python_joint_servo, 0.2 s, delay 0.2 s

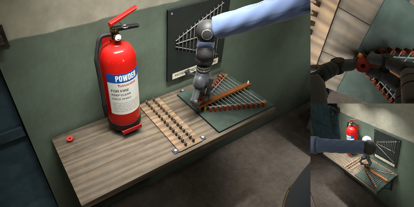R joints 86 87 -109 102 -67 -6 -154, 523 -721 64, 0 -1 -100, -20 -98 1, 18, tips 0 -22 158, 15 19 160, -15 18 159. Torso joints 725. Base. Camera 289 333 925, 31 -71 -63, -92 -39 -2
arm.servo_j([1.506, 1.513, -1.909, 1.775, -1.176, -0.100, -2.693])
arm.gripper.move(0.018)
arm.move_thumb(0.000, -0.022, 0.158)
arm.move_index(0.015, 0.019, 0.160)
arm.move_middle(-0.015, 0.018, 0.159)
torso.move(0.725)
base.move(0.000, 0.000, 0.000)

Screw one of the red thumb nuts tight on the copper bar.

arm.servo_j([1.495, 1.508, -1.913, 1.770, -1.161, -0.102, -2.695])
arm.gripper.move(0.003)
arm.move_thumb(0.000, -0.009, 0.152)
arm.move_index(0.015, 0.007, 0.154)
arm.move_middle(-0.015, 0.007, 0.154)
